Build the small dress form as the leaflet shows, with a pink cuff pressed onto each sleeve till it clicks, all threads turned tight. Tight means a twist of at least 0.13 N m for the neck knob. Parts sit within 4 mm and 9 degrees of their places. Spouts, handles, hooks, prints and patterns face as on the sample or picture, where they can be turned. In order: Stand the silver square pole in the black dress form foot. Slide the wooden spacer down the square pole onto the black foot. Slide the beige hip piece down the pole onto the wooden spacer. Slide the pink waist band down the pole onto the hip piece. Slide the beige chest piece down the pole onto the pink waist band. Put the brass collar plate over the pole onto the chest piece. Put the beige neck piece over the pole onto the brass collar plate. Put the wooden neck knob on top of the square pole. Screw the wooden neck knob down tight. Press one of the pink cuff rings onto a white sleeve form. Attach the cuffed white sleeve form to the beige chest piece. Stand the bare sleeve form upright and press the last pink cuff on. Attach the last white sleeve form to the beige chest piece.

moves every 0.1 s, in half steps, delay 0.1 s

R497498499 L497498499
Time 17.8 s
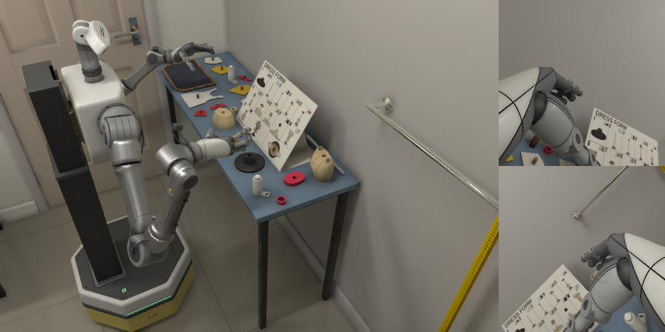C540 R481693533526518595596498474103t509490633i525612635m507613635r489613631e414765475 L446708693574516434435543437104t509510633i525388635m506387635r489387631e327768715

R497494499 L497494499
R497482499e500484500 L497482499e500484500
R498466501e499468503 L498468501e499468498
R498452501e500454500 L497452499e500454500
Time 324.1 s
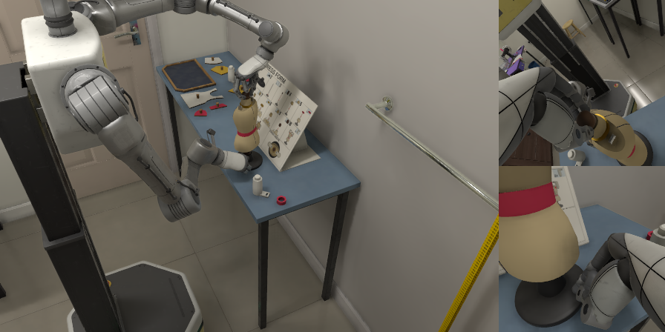C540 R490767580520579559595500469000t522547587i519547633m507547580r489543572e445712474 L495695593500600500589500546018t516466633i525430635m507433635r489453560e442617628

Ri497513504 L499500498500516500500t501464483
L499500498500520500500t501464483
L499500498502520499500t501464483i498524491
Ri497514504 L497500499502514499500t501464483m499516492
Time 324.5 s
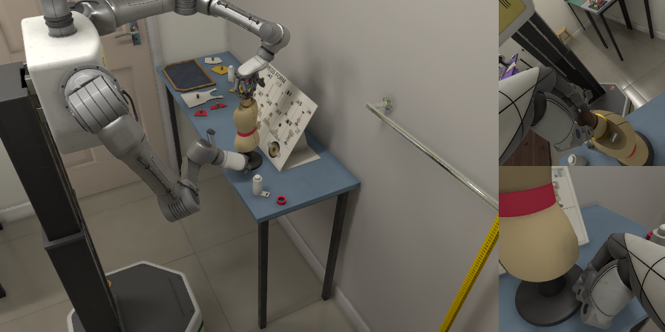C540 R490767580520578559595500469000t522547587i519548633m507547580r489543572e445712474 L495695593500600499593500537018t516466633i525429635m507434634r489453560e443618626

Lt501464483m499515493
Lt500464483m500514493
Ri497516504 Lt500464483
Ri497517504 Lt500464484
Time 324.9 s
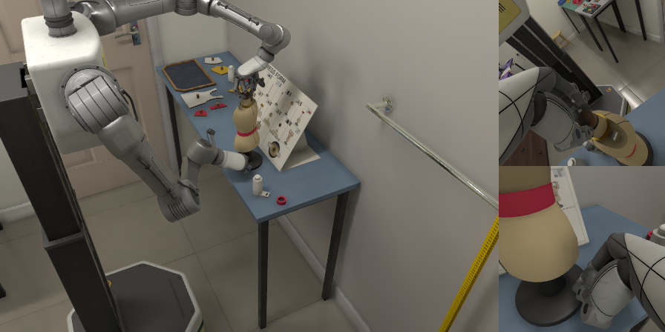C540 R490767580520578559595500469000t522548587i519549633m507547580r489543572e445712474 L495695593500600500594500534017t516466633i527430635m507435634r489453560e444618626

L500496500499488498500t500465484m499512494
L500492500500474500500t500465484
R504502495i497517504 L500492500500466500500t500466484i495523491m499511494
R504496495e502500503 L499496498502462499500t500467485e487494517
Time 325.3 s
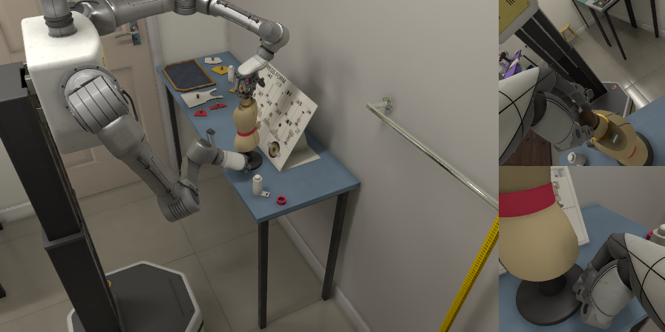C540 R490767580519579559595500469000t522548587i519550634m507547580r489543572e445712474 L495694593500600500589500545016t516466633i527430635m507436634r489453560e443618627

R504492495i497516504e511496498 L499498498501462497500t499467485i496522492
R501490497500500500500 L499498498499462498500t500465484i496523491
R499492498i498506501 L497498499500462500500t500464483
Ri501495499 L496498500500462500500t500465484
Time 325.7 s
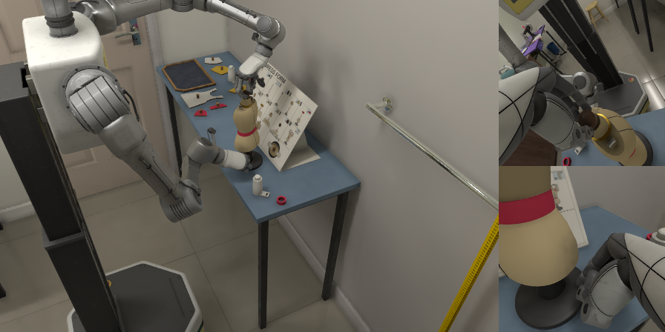C540 R490766580520579559595500469000t522548587i516565638m507547580r489543572e446712473 L495694593500600500573500568017t516466633i527430635m507436634r489453560e439617632

Ri502488497 L496498500499460498500t500465484
L496498498499462498500t500465484e482492520
R499498498i501494498 L496498498499476498500t500465484
L499496498502490499500t500465484
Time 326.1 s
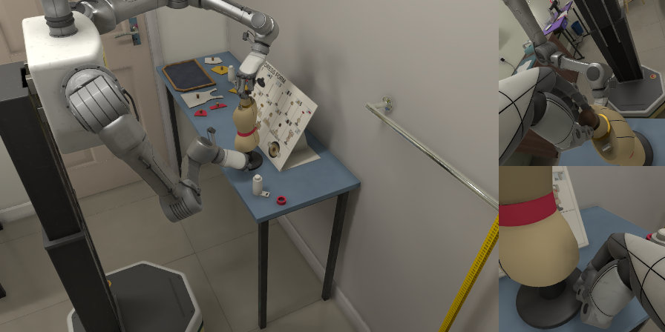C540 R490765580520579558595500469000t522548587i519551634m507547580r489543572e446712473 L495694593500600500553500585016t516466633i527430635m507436634r489453560e434616637

Lt500465484
Lt499465484m500511495
Ri500502501 L498498497t499465484
Lt499465484
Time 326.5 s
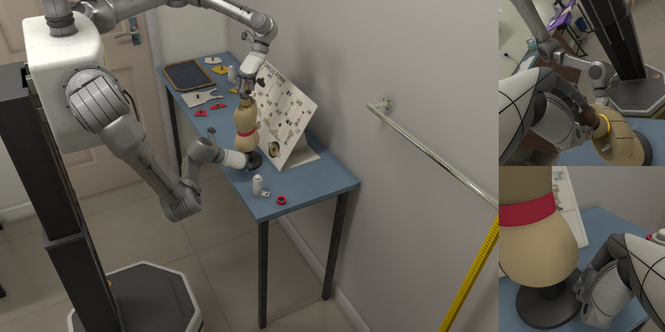C540 R490765580520579558595500469000t522547587i519549634m507547580r489543572e446712473 L495694593500600500551500586016t516466633i527430635m507436634r489453560e434615637

R499494498 L496494498t499465484m499510495
R499490498 L497490499499498498500t499466484
R498490497 L499490498500488500500t499466484
L498494497500476500500t499466484
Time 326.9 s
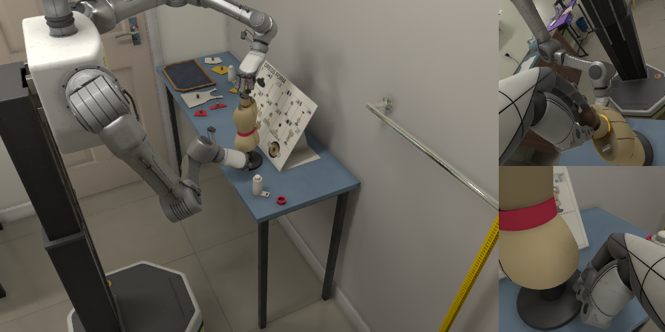C540 R490764580520579558595500469000t522548587i519551634m507547580r489543572e446712473 L495693594500600500550500587016t516466633i527430635m507436634r489453560e433614638

L496498498502470499500t499465484i496524491
L497498499502468499500t499465484
L497498499500468500500t499465484
L499496498499470498500t499466485
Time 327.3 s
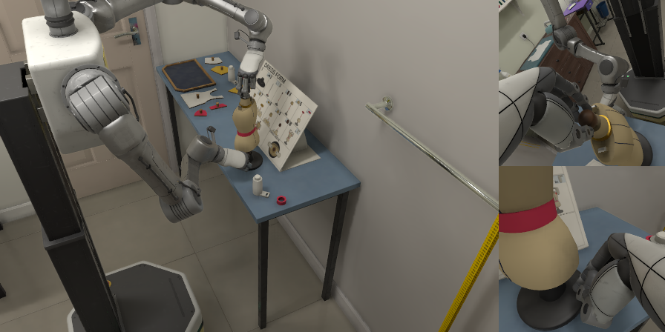C540 R490764580520579558595500469000t522548587i519551634m507547580r489543572e446712473 L495693594500600500530500595016t516465633i529430635m507436634r489453560e429613641

L499496498501480497500t499466485m500509496e491490508
Lt499467485
R499498498 Lt499467486
L498498497500500500500t498468486i493523491m500508497
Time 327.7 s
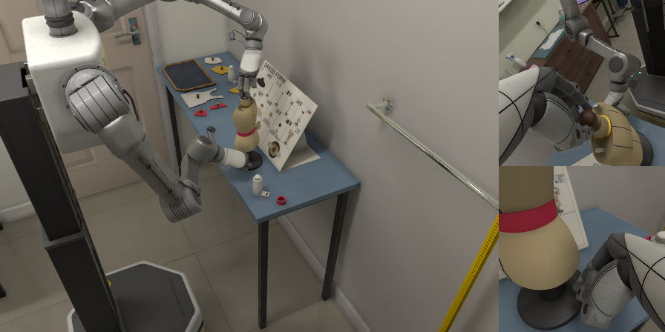C540 R490764580520579558595500469000t522548587i519551634m507547580r489543572e446712473 L495693594500600500519500598016t516465633i529430635m507436634r489453560e426612643

L498498497500502500500t498468486
R499500498 L498500497500512500500t498468486m500507497
R499502498 L498502497502524499500t498468486
L498502497502532499500t497474490i497520493m500503499
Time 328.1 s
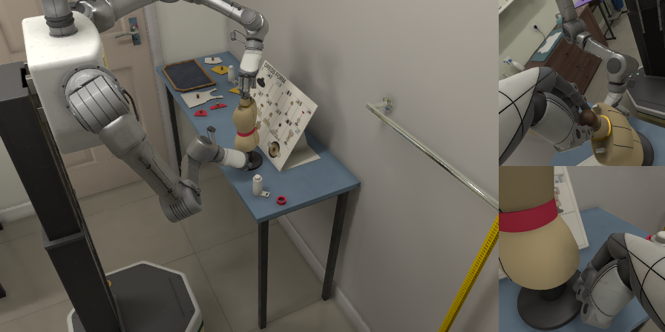C540 R490764580520579558595500469000t522548587i519551634m507547580r489543572e446712473 L495693594500600499524501597016t516466633i526430635m507437634r489453560e427612643

R500502496 L498502497503534501500t496478492i497519494m500501499
L501502497503534501500t496478492m500502499
R499502498 L501504497502532499500t496477492e530510473
L498502497500532500500t496475490i497520492m500504498
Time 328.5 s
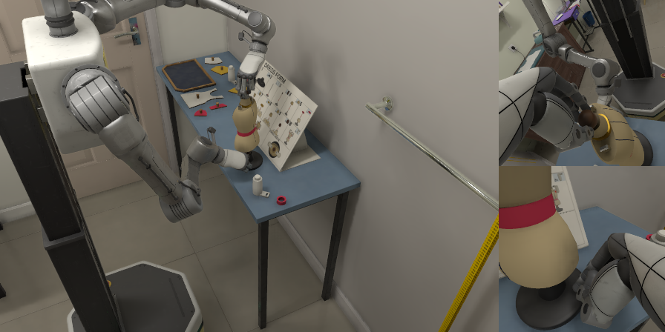C540 R490765580520579558595500469000t522548587i519551634m507547580r489543572e446712473 L495694594500600500547500588017t516466633i526429636m507436634r489453560e432615639

R497502499 L498498497500534500500t497473489i496521492m500505498
L498496497502534499500t497471488i496522492m500506498
R498502497 L498496497502532499500t498467486i496524491m500508497
L498496497502534499500t499464483i496526490m500509496e526504473
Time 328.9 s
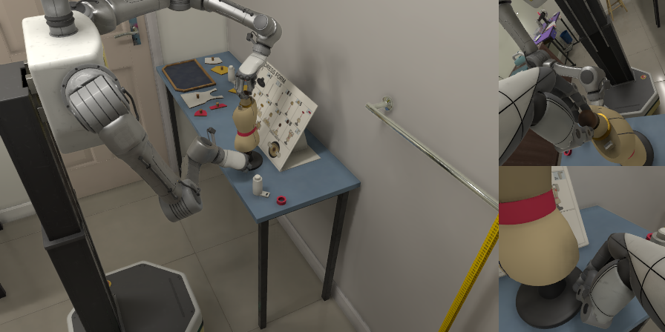C540 R490766580520579558595500469000t522548587i519551634m507547580r489543572e446711473 L495694593500600500569500572016t516466633i526430635m507437634r489453560e437617634

R499502498 L498496497502532499500t499464483
L498496497502522499500t499464483
Lt498465483i497527489
R499498498 Lt498465484
